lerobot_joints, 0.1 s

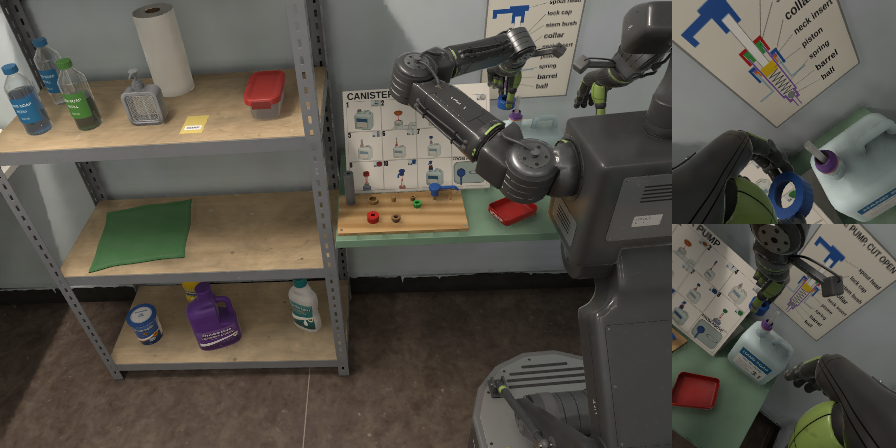R joints 126 15 -79 131 -84 98 -64, 281 3 1078, 0 0 -100, 100 0 0, 96, tips 15 -12 123, 21 106 124, 4 106 125, -13 107 122, -28 104 102. L joints 110 38 -101 107 71 -71 68, 526 112 1002, 0 0 -100, -100 9 0, 39, tips 15 -20 124, 24 -74 125, 7 -74 125, -10 -43 56, -22 -41 51. Torso joints 361. Base. Camera -793 560 1742, 76 3 -65, -4 -100 -9
{"right_j1.pos": 125.8, "right_j2.pos": 14.9, "right_j3.pos": -79.3, "right_j4.pos": 131.0, "right_j5.pos": -84.1, "right_j6.pos": 98.4, "right_j7.pos": -63.5, "right_grip.pos": 100, "right_thumb_x.pos": 15.0, "right_thumb_y.pos": -12.0, "right_thumb_z.pos": 123.1, "right_index_x.pos": 21.1, "right_index_y.pos": 105.6, "right_index_z.pos": 124.2, "right_middle_x.pos": 4.0, "right_middle_y.pos": 106.3, "right_middle_z.pos": 125.3, "right_ring_x.pos": -12.5, "right_ring_y.pos": 106.7, "right_ring_z.pos": 121.6, "right_little_x.pos": -28.1, "right_little_y.pos": 104.4, "right_little_z.pos": 102.2, "left_j1.pos": 110.2, "left_j2.pos": 37.8, "left_j3.pos": -100.9, "left_j4.pos": 106.6, "left_j5.pos": 71.4, "left_j6.pos": -70.8, "left_j7.pos": 68.3, "left_grip.pos": 40, "left_thumb_x.pos": 15.2, "left_thumb_y.pos": -20.4, "left_thumb_z.pos": 124.0, "left_index_x.pos": 23.7, "left_index_y.pos": -74.3, "left_index_z.pos": 125.1, "left_middle_x.pos": 6.5, "left_middle_y.pos": -74.2, "left_middle_z.pos": 124.8, "left_ring_x.pos": -9.8, "left_ring_y.pos": -42.7, "left_ring_z.pos": 55.7, "left_little_x.pos": -21.9, "left_little_y.pos": -41.4, "left_little_z.pos": 50.6, "t1.pos": 361.0, "forward.pos": 0.0, "left.pos": 0.0, "turn_left.pos": 0.0}

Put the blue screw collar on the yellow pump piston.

{"right_j1.pos": 125.8, "right_j2.pos": 15.0, "right_j3.pos": -79.3, "right_j4.pos": 131.0, "right_j5.pos": -84.1, "right_j6.pos": 98.4, "right_j7.pos": -63.5, "right_grip.pos": 100, "right_thumb_x.pos": 14.9, "right_thumb_y.pos": -12.0, "right_thumb_z.pos": 123.1, "right_index_x.pos": 21.1, "right_index_y.pos": 105.6, "right_index_z.pos": 124.3, "right_middle_x.pos": 3.9, "right_middle_y.pos": 106.3, "right_middle_z.pos": 125.3, "right_ring_x.pos": -12.6, "right_ring_y.pos": 106.7, "right_ring_z.pos": 121.6, "right_little_x.pos": -28.2, "right_little_y.pos": 104.3, "right_little_z.pos": 102.2, "left_j1.pos": 110.6, "left_j2.pos": 30.3, "left_j3.pos": -99.4, "left_j4.pos": 97.1, "left_j5.pos": 73.8, "left_j6.pos": -71.6, "left_j7.pos": 66.3, "left_grip.pos": 25, "left_thumb_x.pos": 16.2, "left_thumb_y.pos": -38.0, "left_thumb_z.pos": 120.0, "left_index_x.pos": 22.5, "left_index_y.pos": -64.2, "left_index_z.pos": 123.3, "left_middle_x.pos": 6.4, "left_middle_y.pos": -64.9, "left_middle_z.pos": 122.1, "left_ring_x.pos": -9.9, "left_ring_y.pos": -42.1, "left_ring_z.pos": 56.2, "left_little_x.pos": -21.5, "left_little_y.pos": -41.4, "left_little_z.pos": 50.6, "t1.pos": 360.9, "forward.pos": 0.0, "left.pos": 0.0, "turn_left.pos": 0.0}
